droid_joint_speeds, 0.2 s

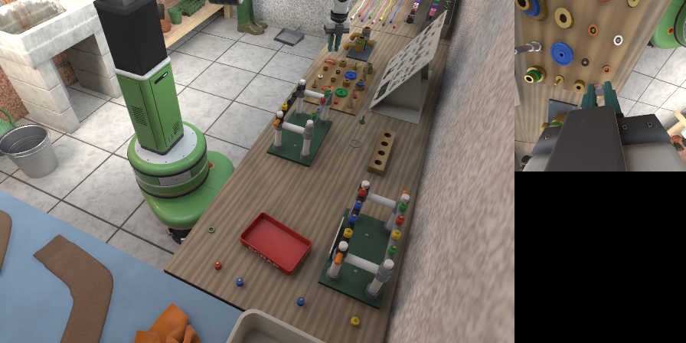R joints -105 78 94 88 -77 -85 77, 595 423 115, 0 0 -100, -87 -49 0, 18. Torso joints 505. Base. Camera 895 -963 837, -29 61 -74, 90 43 1

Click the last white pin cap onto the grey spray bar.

[0.06, 0.04, 0.01, 0.62, -0.01, -0.09, -0.38, 1.00, 0.001, 0.000, 0.000, 0.00]
